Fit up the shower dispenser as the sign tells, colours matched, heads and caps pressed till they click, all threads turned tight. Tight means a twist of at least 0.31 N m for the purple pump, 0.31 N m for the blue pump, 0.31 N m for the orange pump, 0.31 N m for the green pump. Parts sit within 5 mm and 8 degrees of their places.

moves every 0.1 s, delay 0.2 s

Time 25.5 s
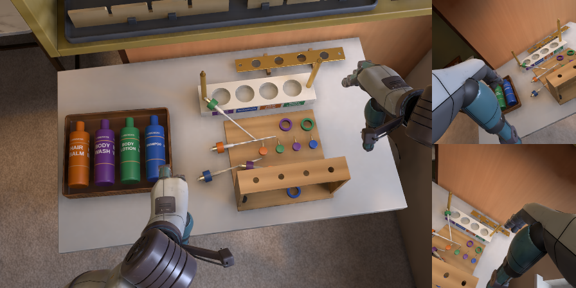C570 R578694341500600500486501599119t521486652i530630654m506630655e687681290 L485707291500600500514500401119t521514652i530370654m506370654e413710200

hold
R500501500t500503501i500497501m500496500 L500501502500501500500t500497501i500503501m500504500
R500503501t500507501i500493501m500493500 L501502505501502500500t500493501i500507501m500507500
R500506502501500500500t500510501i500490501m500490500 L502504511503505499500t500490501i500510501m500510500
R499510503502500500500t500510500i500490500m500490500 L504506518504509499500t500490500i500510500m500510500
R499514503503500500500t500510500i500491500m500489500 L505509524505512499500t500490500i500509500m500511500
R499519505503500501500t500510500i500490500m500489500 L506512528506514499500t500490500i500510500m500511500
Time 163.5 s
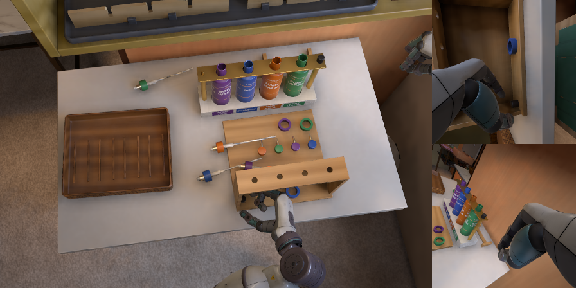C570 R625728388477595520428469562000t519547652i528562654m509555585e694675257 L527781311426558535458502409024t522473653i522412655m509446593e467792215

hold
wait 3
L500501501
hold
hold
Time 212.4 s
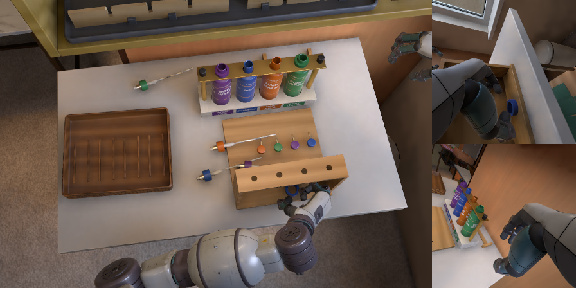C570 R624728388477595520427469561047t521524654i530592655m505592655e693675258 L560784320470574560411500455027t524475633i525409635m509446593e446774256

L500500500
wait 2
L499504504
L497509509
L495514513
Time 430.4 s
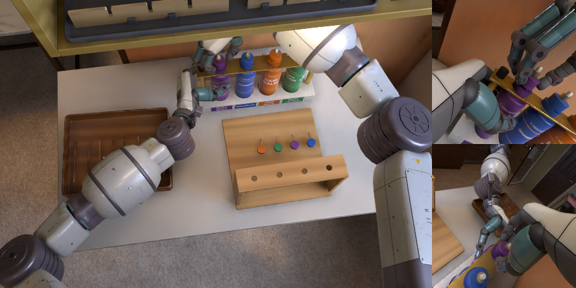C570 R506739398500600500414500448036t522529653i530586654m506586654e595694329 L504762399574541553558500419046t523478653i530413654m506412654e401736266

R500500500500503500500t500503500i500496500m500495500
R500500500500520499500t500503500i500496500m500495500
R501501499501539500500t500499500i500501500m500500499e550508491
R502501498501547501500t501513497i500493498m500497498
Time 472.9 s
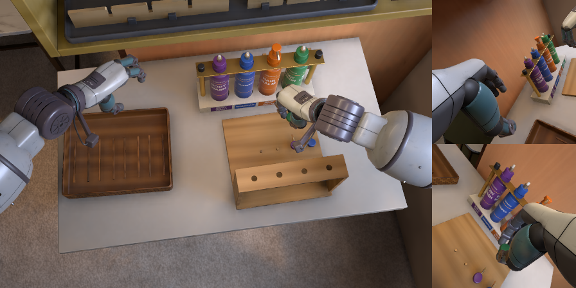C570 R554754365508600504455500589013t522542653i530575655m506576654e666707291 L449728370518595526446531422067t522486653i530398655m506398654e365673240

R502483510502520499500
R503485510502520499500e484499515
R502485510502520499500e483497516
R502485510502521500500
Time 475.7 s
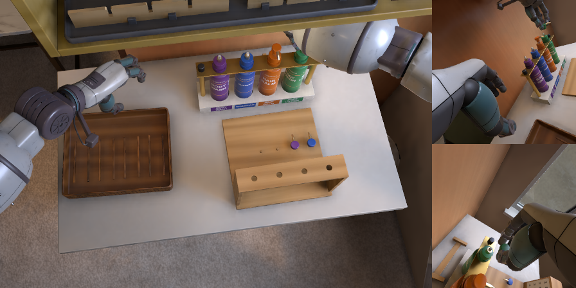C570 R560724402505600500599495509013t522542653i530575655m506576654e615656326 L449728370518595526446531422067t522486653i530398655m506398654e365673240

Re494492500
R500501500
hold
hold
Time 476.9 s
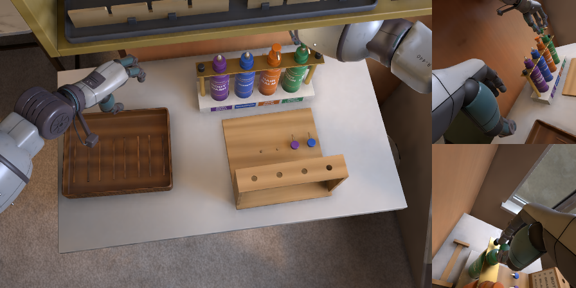C570 R561729407503600500600497499013t522542653i530574654m506576654e608651327 L449728370518595526446531422067t522486653i530398655m506398654e365673240

hold
hold
hold
R500502501
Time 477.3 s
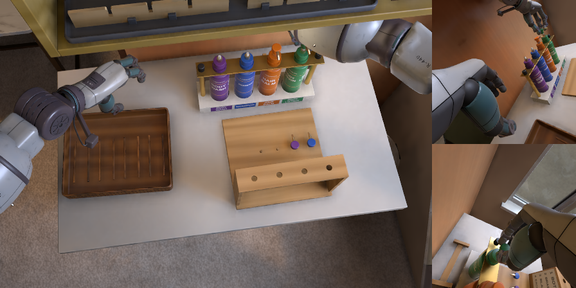C570 R561729407503600500600497499013t522542653i530574654m506575654e608651327 L449728370518595526446531422067t522486653i530398655m506398654e365673240

R500497500
R500493500e499493499
R500490500e497487498
R499491499e496487498
Re497492499
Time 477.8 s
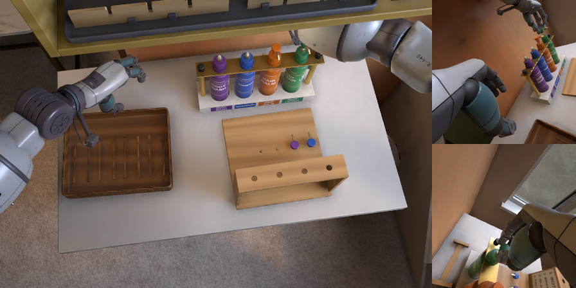C570 R561727407503600499600497499013t522542653i530574654m506576654e608648326 L449728370518595526446531422067t522486653i530398655m506398654e365673240

hold
R501501501
hold
hold
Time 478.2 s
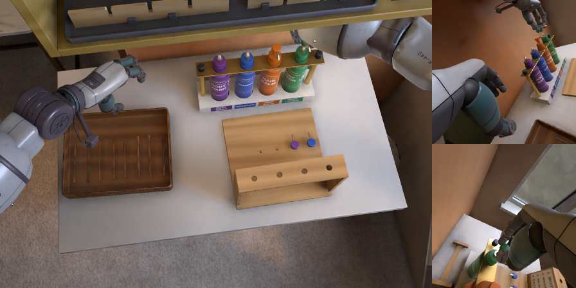C570 R561726406503600499600497499013t522542653i530574654m506576654e607646326 L449728370518595526446531422067t522486653i530398655m506398654e365673240

hold
hold
R500504499
R500508499500500499500
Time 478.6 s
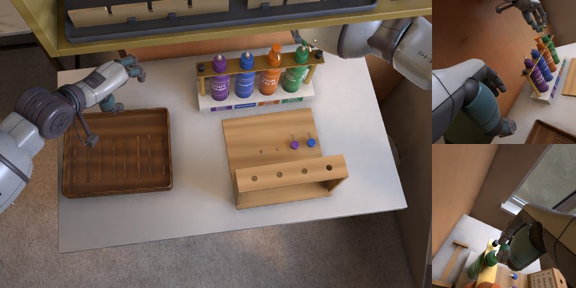C570 R561726407503600500600497499013t522542653i530574654m506576654e607646326 L449728370518595526446531422067t522486653i530398655m506398654e365673240

R500510499
R500508500
R500507500
R500506500
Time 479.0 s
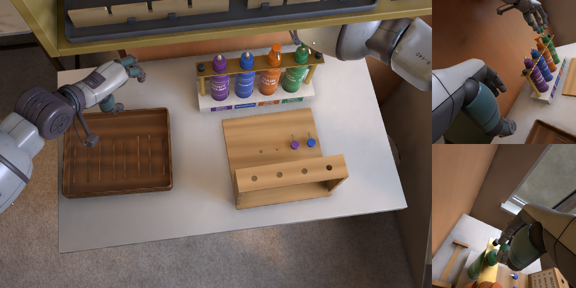C570 R561728406504600500600496499013t522542653i530574654m506576654e607648326 L449728370518595526446531422067t522486653i530398655m506398654e365673240

hold
R500504500
hold
hold
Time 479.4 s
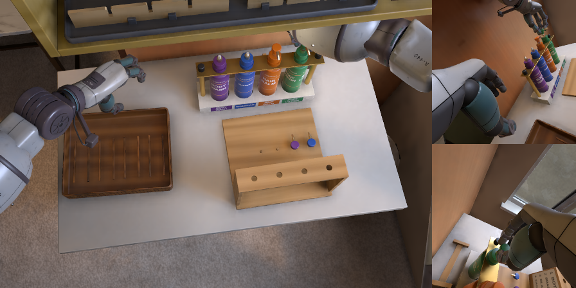C570 R561729406504600500600496499013t522542653i530574654m506576654e607649326 L449728370518595526446531422067t522486653i530398655m506398654e365673240

R500507500
R500510500
R500513500e498503501
R500517501
R500519501t504534485m500487495
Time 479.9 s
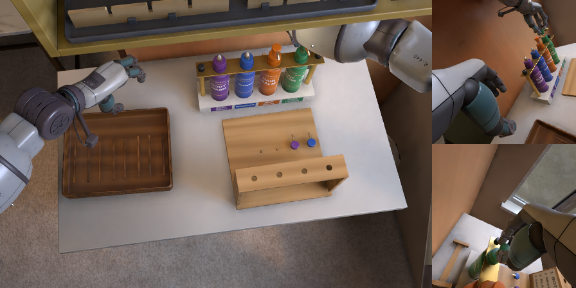C570 R561730406504600500600496499013t522542653i530574654m506576654e606649327 L449728370518595526446531422067t522486653i530398655m506398654e365673240

R500521501
hold
R501517501
hold
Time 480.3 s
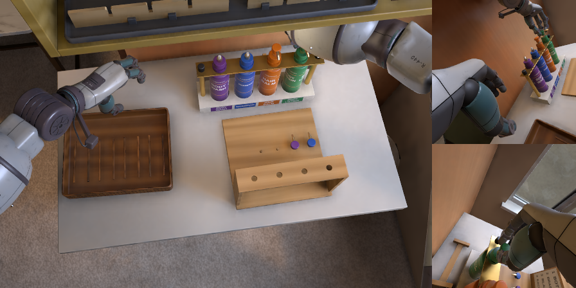C570 R561731406504600500600496498012t522542652i530574654m505575654e606649327 L449728369518595526446531422067t522486653i530398655m506398654e365673240

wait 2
R500509501
R500502501499501501500
R501502501499506501500
R501502501499511500500
R500502500500512500500
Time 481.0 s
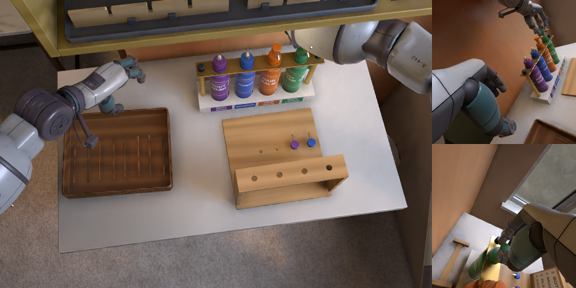C570 R561731406504600500600496498013t522542652i530574654m505575654e606650327 L449728370518595526446531422067t522486653i530398655m506398654e365673240

R499502500500509500500
R500502499500505500500
hold
R500502500
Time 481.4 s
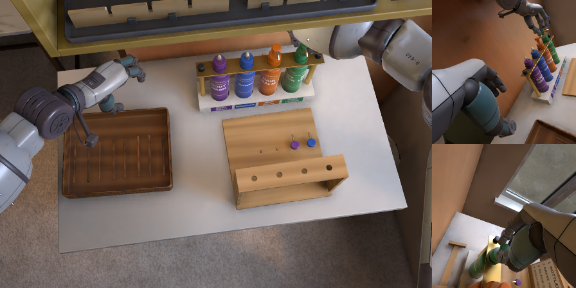C570 R561731406504600499599496484013t522542652i530574654m505575654e603652328 L449728370518595526446531422067t522486653i530398655m506398654e365673240

hold
hold
Rt502518494i499488496m501493497
Rt499500500i500499500m500499500
Rt500499500i500501500m500501500
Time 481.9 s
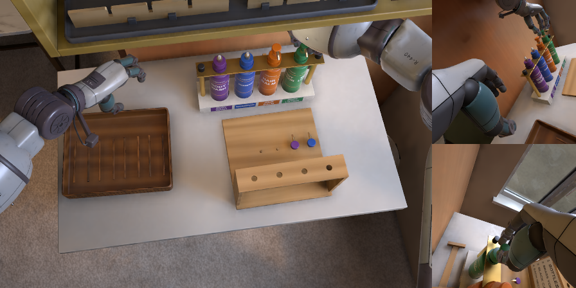C570 R561731406504600499598496483013t522541652i530574654m505576655e603652328 L449728370518595526446531422067t522486653i530398655m506398654e365673240

hold
Rt500501500i500501500m500501500
Rt500500499m500501500
Rt500496500i500505500m500506500
Rt500492500i500508500m500509500
R500502500i499508500m501507500
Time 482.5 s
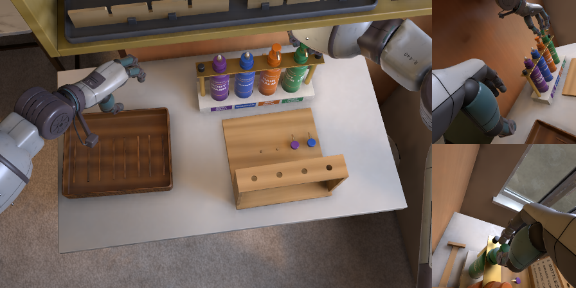C570 R561731406504600499598496483018t521539652i530577655m505578655e603652328 L449728370518595526446531422067t522486653i530398655m506398654e365673240

Rt500497501i500503500m501502500
hold
Ri500499500m500499500
hold
hold
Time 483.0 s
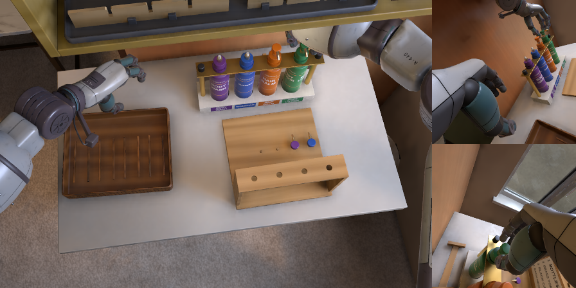C570 R561732406504600499598496483032t521532653i530584655m506585655e603652328 L449728370518595526446531422067t522486653i530398655m506398654e365673240

R500496500e498495500
R500489500e499492499
R500491493500498501500e507490497
R501505481499495501500
R502523470499492502500
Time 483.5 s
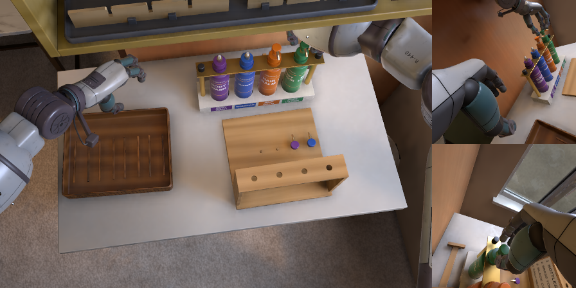C570 R561729406503600499599497484031t521532654i530584655m506584655e604649327 L449728370518595526446531422067t522486653i530398655m506398654e365673240

R502537465498491502500
R503542464498491502500e529511494
R502543462499492502500e524510495
R502541460499494502500
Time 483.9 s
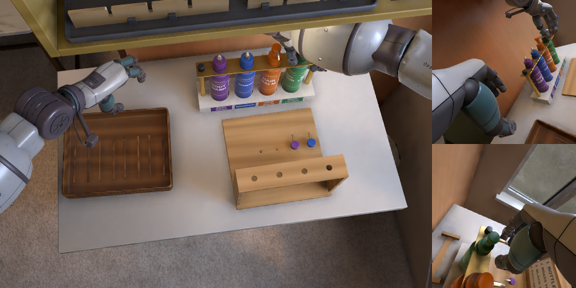C570 R562741392501600498600499496031t521532654i530584655m506584655e615652325 L449728370518595526446531422067t522486653i530398655m506398654e365673240

R502540458499495501500
R502540457500495500500
R500540458501495500500e511514498
R497540458501494499500e505513500
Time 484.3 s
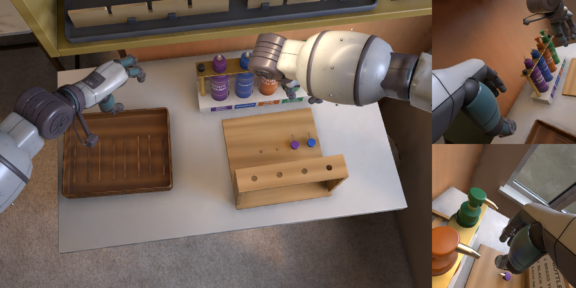C570 R563757376500600498600500504031t521532654i530584655m506584655e624657323 L449728370518595526446531422067t522486653i530398655m506398654e365673240

R495538460501493499500e502514501
R495533465501494498500e499515502
R497523476501496499500e498511502
R498513487500497499500
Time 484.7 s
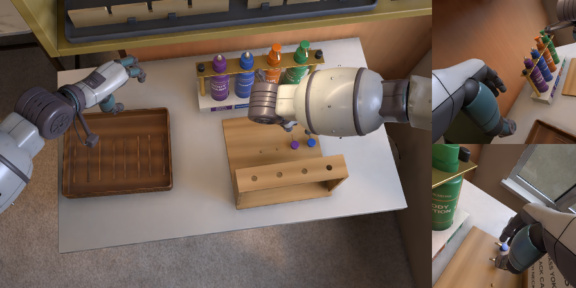C570 R562771361502600500599498512031t521532654i530584655m506584655e625661323 L449728370518595526446531422067t522486653i530398655m506398654e365673240

R499507494
hold
R500500500
hold
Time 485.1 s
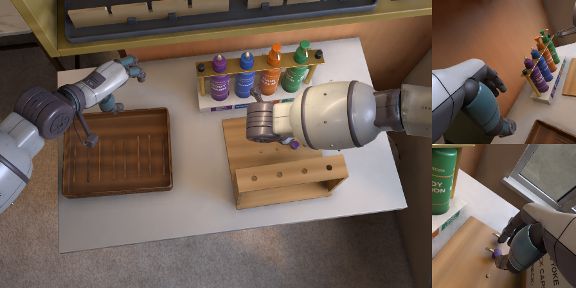C570 R561776356503600501599497516031t521532654i530584655m506584655e624665324 L449728370518595526446531422067t522486653i530398655m506398654e365673240

hold
R501506500
R501513500
R501519500
R501519501
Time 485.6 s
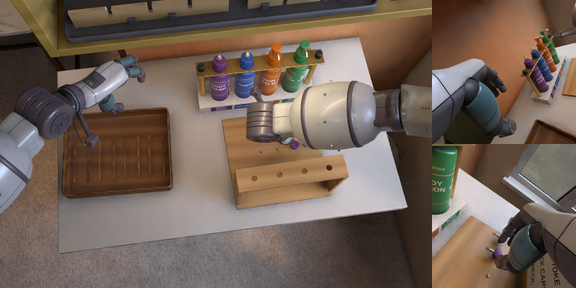C570 R561778356503600500599497515031t521532654i530584655m506584655e624665324 L449728370518595526446531422067t522486653i530398655m506398654e365673240

R501517500
R501513500e497506501
R500507500e497501501
hold
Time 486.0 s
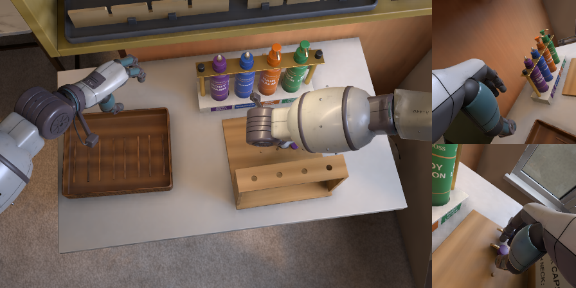C570 R562785356503600500599497515031t521532654i530584655m506584655e623670325 L449728370518595526446531422067t522486653i530398655m506398654e365673240

hold
hold
R500502501500500501500
hold
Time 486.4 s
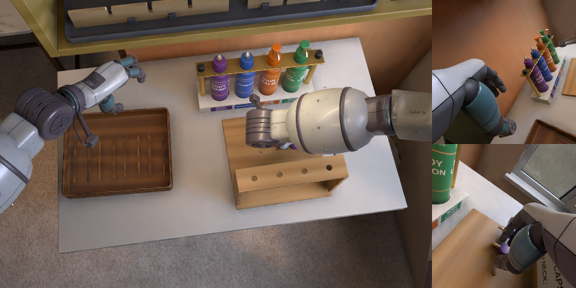C570 R562786356503600500599497515031t521532654i530584655m506584654e622670325 L449728370518595526446531422067t522486653i530398655m506398654e365673240

hold
hold
hold
R501501501t500502500i500498500m501499500
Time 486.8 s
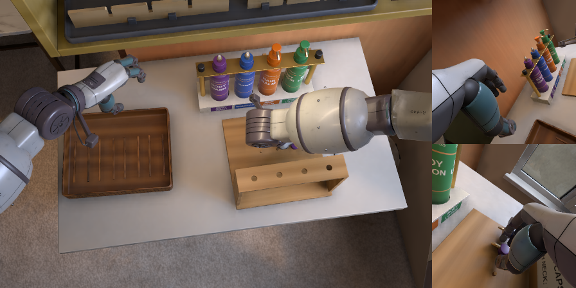C570 R561786356503600500599497515031t521532654i530584655m505584654e622670325 L449728370518595526446531422067t522486653i530398655m506398654e365673240

R501500501t500506500i500495500m500496500
R500500500i500494500m500496500
Rt500505500i500494500m500496500
Rt500505500i500494500m500495500
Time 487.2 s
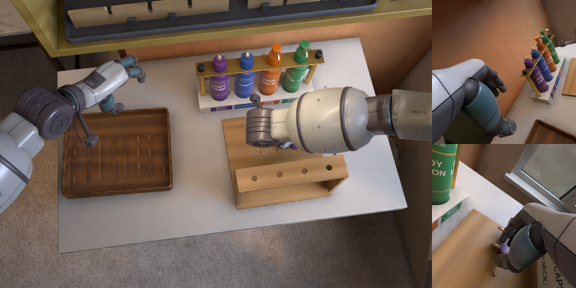C570 R562786356503600500599497515025t521536654i530580655m506581654e622670325 L449728370518595526446531422067t522486653i530398655m506398654e365673240

Rt500505500i500494500
Rt500500499i500500499m500496500
Ri500500499m500498500
Rt502517495i499488496m500496498
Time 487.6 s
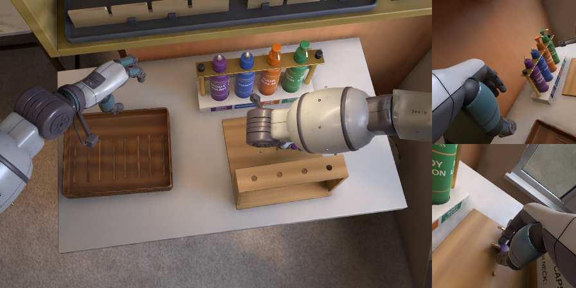C570 R562785356503600500599497515017t521538654i530576655m506576654e622670325 L449728370518595526446531422067t522486653i530398655m506398654e365673240

R500496500t503529491i499481494m501494497
R500490500t503529491i499481494m501493497
R500480501t503527491i500481493m501492497
R500472500t503526491i500480493
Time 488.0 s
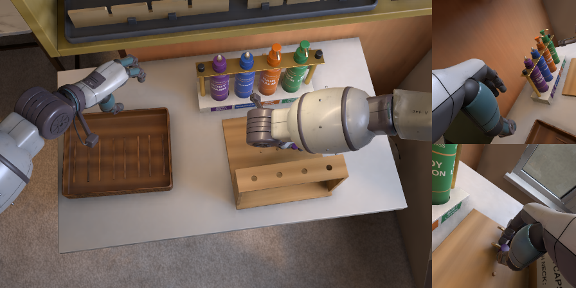C570 R562784356502600500599497515013t521542653i530575655m506576654e623669325 L449728370518595526446531422067t522486653i530398655m506398654e365673240

R499471500500496500500e506480496
R498479500500489500500m500491496e506481496
R497487502500483500500e503484497
R497496501500481499500
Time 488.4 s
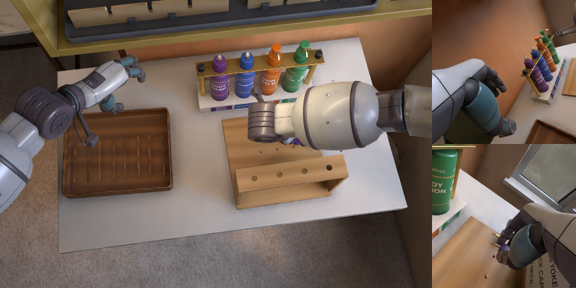C570 R561774356502600501598498519013t521542653i531574655m506576654e625664324 L449728370518595526446531422067t522486653i530398655m506398654e365673240

R496498502500480500500t504529489i498479492m501490496e508497496
R496499502500480500500t504533486i498477490m501489495e516506494
R497500501500480500500t505536484i498475489m501488494e516508494
R497501501500481500500e516508494
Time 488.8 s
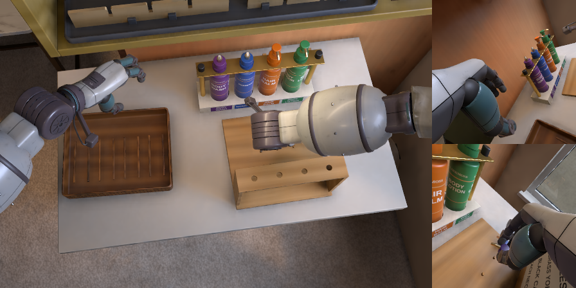C570 R560772357503600501589497545012t521542653i531574655m506576654e627660322 L449728370518595526446531422067t522486653i530398655m506398654e365673240

R495501501500481500500t505535485e518510493
R495500502501481500500e519509492
R495502502501480500500e516504493
R494502502500480501500e512497494
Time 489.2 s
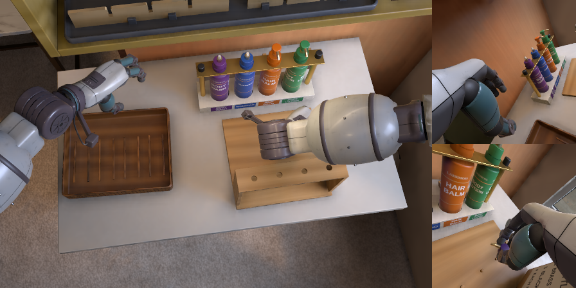C570 R558772358503600501572497570011t521542653i534573655m506576654e635664319 L449728370518595526446531422067t522486653i530398655m506398654e365673240

R493503502500481501500e509495495
R493502503500481501500
R493502503500481500500
R494503502500480500500e518510491
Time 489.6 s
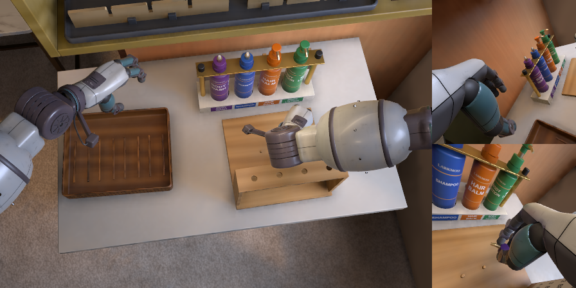C570 R555773359502600502550497587011t521542653i534573655m506576654e639663317 L449728370518595526446531422067t522486653i530398655m506398654e365673240

R494503502500480500500e522515489
R495503502500481501500t506535485e518508490
R495502503501481501500e517503490
R495503502500480501500e519510488
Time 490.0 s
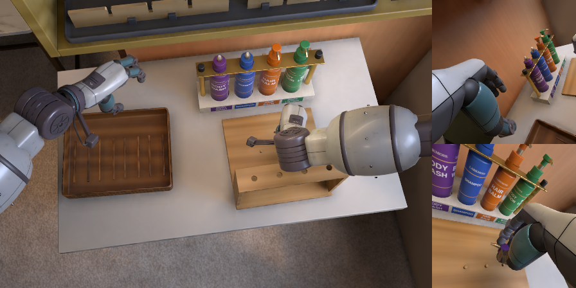C570 R552774360502600502524497597011t521542653i534573655m506576654e645666314 L449728370518595526446531422067t522486653i530398655m506398654e365673240

R495503502500481501500e519512488
R495502502500482501500
R496502502500484501500
R497501501500488501500
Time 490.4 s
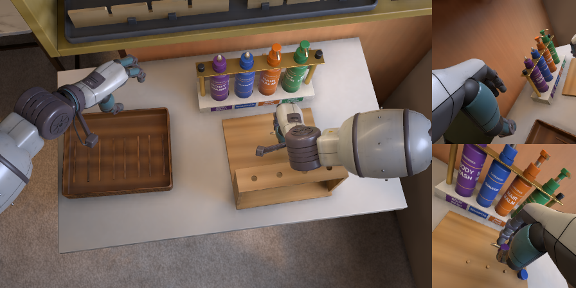C570 R550775360501600503498497600011t521542653i534573655m506576654e651669310 L449728370518595526446531422067t522486653i530398655m506398654e365673240

R499501501500494500500
R499500500500498500500t507533486i495477490m500488495
Rt506527490i495481492m500490496
Rt506525491i497482493m500491496
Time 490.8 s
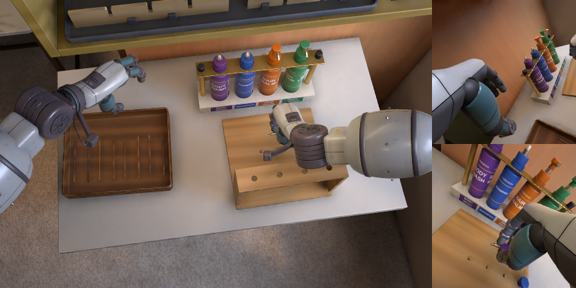C570 R549776361501600503487497599012t522542653i533573655m506576654e653668309 L449728370518595526446531422067t522486653i530398655m506398654e365673240

Rt504526491
Rt503527490i500480493
hold
R500502500t502529489i500478492
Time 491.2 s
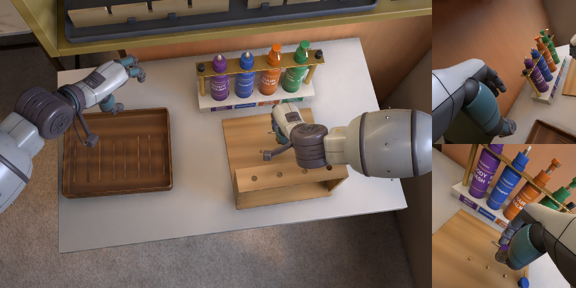C570 R549776361500600503486497599012t524541653i529575655m505574653e653668309 L449728370518595526446531422067t522486653i530398655m506398654e365673240

R500507501
R500513501t502530488i499477491m501492496
R500519500t502531488e497510503
R500522499m501491496e497511503
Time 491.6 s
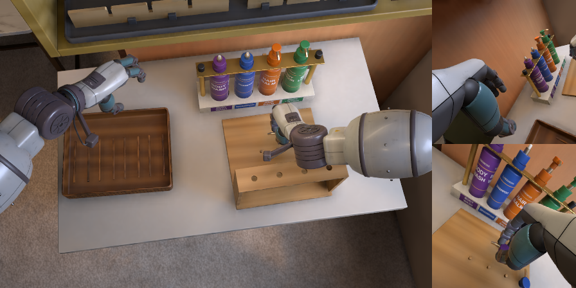C570 R549778361500600503487497599012t523542653i531574655m505574653e653670309 L449728370518595526446531422067t522486653i530398655m506398654e365673240

R500518500t503532487i498477490e498510502
R500513500t503533487i498476490e498506502
R500506500t503533486m501490496
Rt503534486
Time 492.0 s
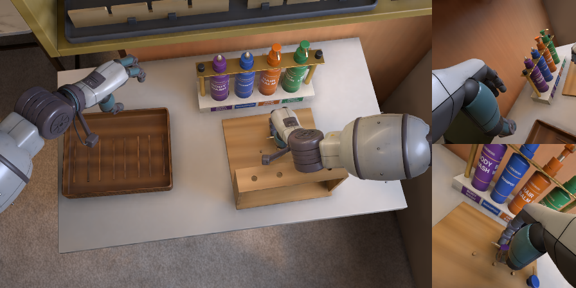C570 R549785361500600503486498599012t523542653i530574655m505574653e651673310 L449728370518595526446531422067t522486653i530398655m506398654e365673240

Rt503536484i500474489m501489495
hold
hold
Rt501519494i500486496m501495498
Rt500499500i500499500m501500500
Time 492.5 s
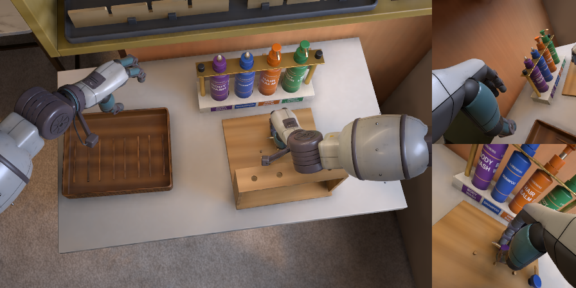C570 R549786361500600503487497599012t523542653i529574655m505574653e651674310 L449728370518595526446531422067t522486653i530398655m506398654e365673240

Ri500500499m500501500
Ri500500499
Rt500500499i500501500m500501500
Rm500501500
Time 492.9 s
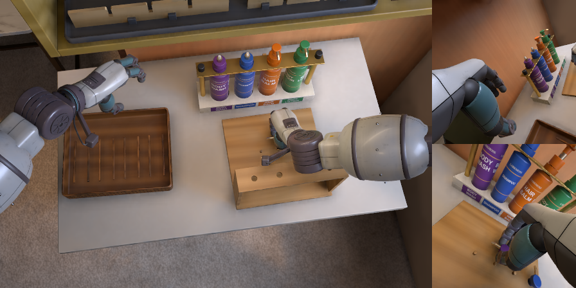C570 R549786361500600503487497599016t523539654i529576655m505576654e651674310 L449728370518595526446531422067t522486653i530398655m506398654e365673240

Rt500495500i499505500m500505500
Rt499491500i500509499m500510500
Rt499490500i500513499m501515500
Rt499492500i501511499m501514500
